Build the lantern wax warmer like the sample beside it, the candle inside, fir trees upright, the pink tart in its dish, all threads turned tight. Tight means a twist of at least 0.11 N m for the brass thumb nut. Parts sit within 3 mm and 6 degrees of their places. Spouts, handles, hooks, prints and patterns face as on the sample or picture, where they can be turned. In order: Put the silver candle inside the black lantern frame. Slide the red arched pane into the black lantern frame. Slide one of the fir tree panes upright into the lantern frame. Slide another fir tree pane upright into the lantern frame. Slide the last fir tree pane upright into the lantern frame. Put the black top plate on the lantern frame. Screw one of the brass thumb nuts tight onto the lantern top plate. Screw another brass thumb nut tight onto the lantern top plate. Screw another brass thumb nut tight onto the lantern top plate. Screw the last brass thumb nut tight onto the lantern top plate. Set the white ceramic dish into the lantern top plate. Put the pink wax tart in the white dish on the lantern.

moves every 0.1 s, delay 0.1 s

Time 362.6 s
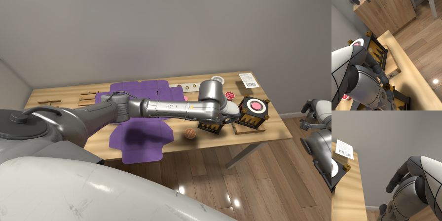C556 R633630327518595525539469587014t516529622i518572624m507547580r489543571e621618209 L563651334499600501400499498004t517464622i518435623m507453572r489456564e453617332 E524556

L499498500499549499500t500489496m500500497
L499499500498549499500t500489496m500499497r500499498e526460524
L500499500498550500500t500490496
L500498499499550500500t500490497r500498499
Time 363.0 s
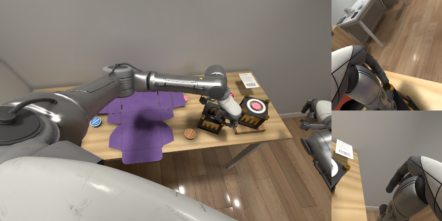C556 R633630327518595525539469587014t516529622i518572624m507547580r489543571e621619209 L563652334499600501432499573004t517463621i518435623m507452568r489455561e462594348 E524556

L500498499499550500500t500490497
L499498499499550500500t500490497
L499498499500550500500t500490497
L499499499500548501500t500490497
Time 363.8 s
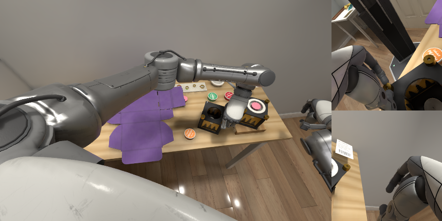C556 R633630327518595525539470587014t516529622i518572624m507547580r489543571e620618209 L563651334500600500544500590004t517463622i518435624m507452568r489453560e495581341 E524556

Lt500490496
Lt500490497
Lt500492497i502509496
Lt500497499i501503499
L499498499500498500500t500501500i500499500
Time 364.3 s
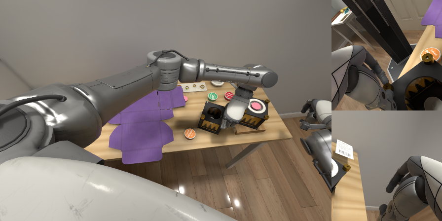C556 R633630327518595525539469587014t516529622i518572624m507547580r489543571e620619209 L563651334499600500545500589004t517463622i519435624m507452568r489453560e496581341 E524556

L499497499500493500500
L498497499500485499500t500501500
L498497500501470499500t500501500i500499500e474505513
L498496500500457500500t499503500i499497500
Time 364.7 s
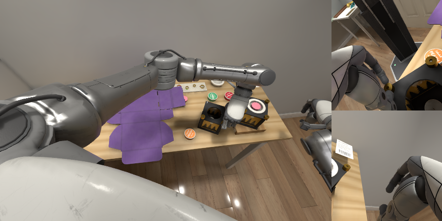C556 R633630327518595525539470587014t516529622i518572624m507547580r489543571e620619209 L563651333500600500528500596006t517465622i519433624m507452568r489453560e489582344 E524556

L498497501500451499500
L498499501500449499500i499497500m500501504r500501503
L498499500500449499500t500502500m500501506r500501505
L498499499500450499500m500500506r500501506
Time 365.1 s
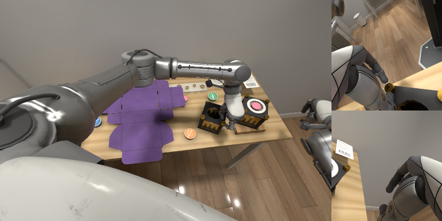C556 R633629327518595525539470587014t516529622i518572624m507547580r489543571e621618209 L564650334499600501465498594010t517468622i518430624m507452568r489453561e473586349 E524556

L498499499500450498500m500500507r500501506
L498499499500449498500m500500506r500501505
L498499498500450498500m500501505r500502504
L498500497501450498500r500501503e484547470
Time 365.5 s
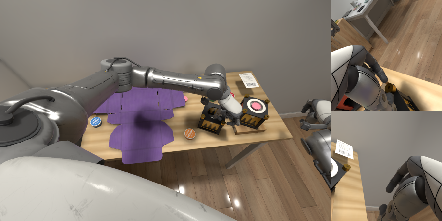C556 R633630327518595525539470587014t516529622i518572624m507547580r489543571e621618209 L563650334498600500410498543012t516469622i518429624m507453577r489455568e455594348 E524556

L499500497501449499500
L499499499501449499500m499500501r500500501
L499500499502449499500
L499501498502451500500
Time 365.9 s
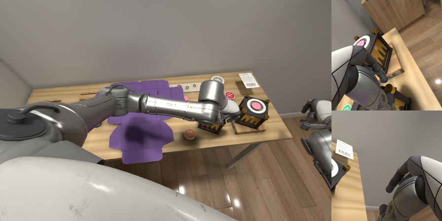C556 R633630327518595525539470587014t516529622i518572624m507547580r489543571e621618209 L563650334499600499405499469012t516469622i518429624m507453579r489456571e453614334 E524556

L499502498501459500500
L499503498501469500500
L498502499502483501500
L498500499502494501500
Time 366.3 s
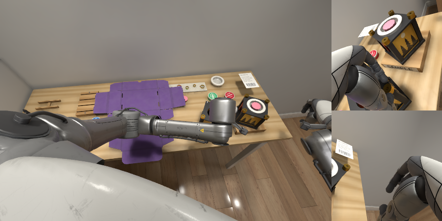C556 R633630328518595525539470587014t516529622i518572624m507547580r489543571e621618210 L563651334501600499440500420012t516469622i518429624m506453580r489456571e462626319 E524556

hold
hold
L500500499t500499500i500503499
Lt501496500i501506499
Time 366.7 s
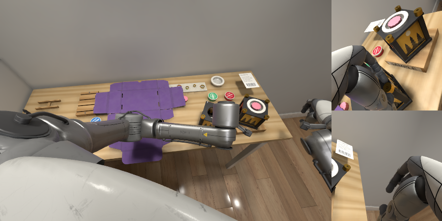C556 R633630328518595525539470587014t516529622i518572624m507547580r489543571e621618210 L563651334500600500445500417012t516469622i518429624m506453580r489456571e464627317 E524556

L499500499500501500500i501506500
Lt501496500
Lt501496500i500499500
L499499499500502500500t501496500
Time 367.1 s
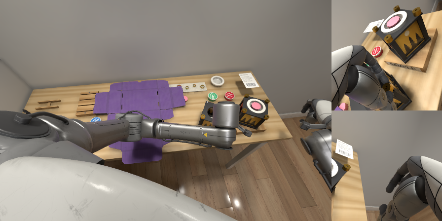C556 R633630328518595525539470587014t516529622i518572624m507547580r489543571e621618210 L563651334500600501444500417006t517465622i518433624m506453580r489456571e464627317 E524556

L499499499500504500500t500498499i500505498
L498499500500506500500t500495498i501510497m500500498r500500497e495495509
L498499501500513500500t501491497i502513495m501500496
L499499501499522500500t501493498i502510496r500500497
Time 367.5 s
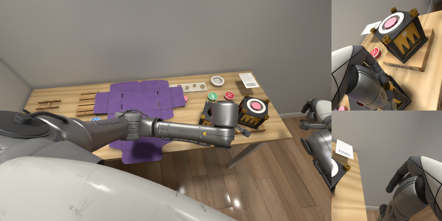C556 R633630328518595525539469587014t516529622i518572624m507547580r489543571e621618210 L563651334500600501439500421004t517463622i518433624m506453580r489456571e463626319 E524556

L498499500499534500500t501491497i502510496m500500497r500500497
L498499500500544500500t501490497i502510496m500500497r500500497
L499499501500548499500t501489496i502510495m500500497r500500497e478462541
L499499501499548499500t501490496m500500497r500499497
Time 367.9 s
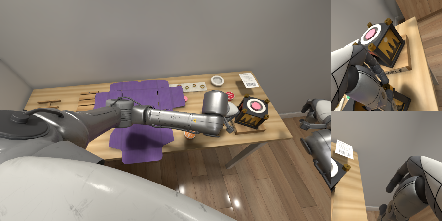C556 R633629328518595525539469587014t516529622i518572624m507547580r489543571e621618210 L563651334499600501406499467003t517463622i519435623m507453574r489456566e452613335 E524556

L499499501499548500500t501489496m500500497r500499497
L500499501499548500500t501489497m500500497r500499497
L500499501499548500500e521452527
L500499501499548500500t501490497i501510496m500499497r500499498
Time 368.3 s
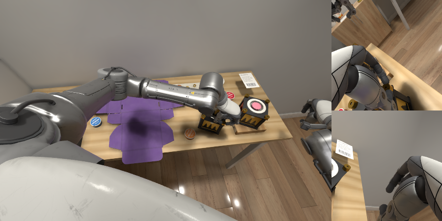C556 R633629327518595525539469587014t516529622i518572624m507547580r489543571e621618209 L563651333499600501405499530003t517464622i520435623m507453571r489455563e453597347 E524556

L500499501499548500500t501489496r500499498e539476506
L501499501499548500500
L501498500499549500500
L501498500499549500500
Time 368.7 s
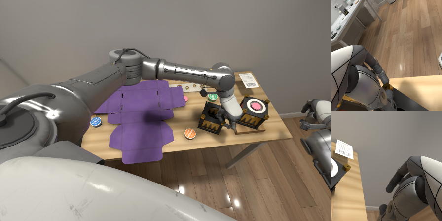C556 R633630327518595525539469587014t516529622i518572624m507547580r489543571e621619209 L563652334500600501448499586004t517463621i519435623m507452568r489454560e468586351 E524556

L501499499499549501500
L500499498500548501500
L500498498500540501500
L500498498500530501500
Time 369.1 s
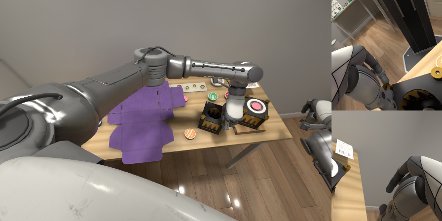C556 R633630327518595525539470587014t516529622i518572624m507547580r489543571e620618209 L563652334500600500526500597003t517463621i519435623m507452568r489454560e492580343 E524556

L500498498501516500500
L499498498501506500500
Le507496498
L500499498
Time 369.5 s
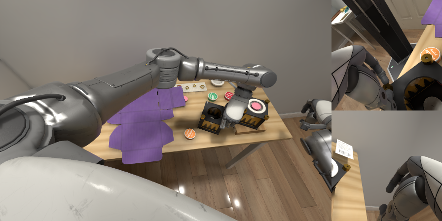C556 R633630327518595525539470587014t516529622i518572624m507547580r489543571e620618209 L563651334500600500545500589003t517463622i519435624m507452568r489454560e496580342 E524556

hold
L499499499
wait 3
L498499499
hold
hold
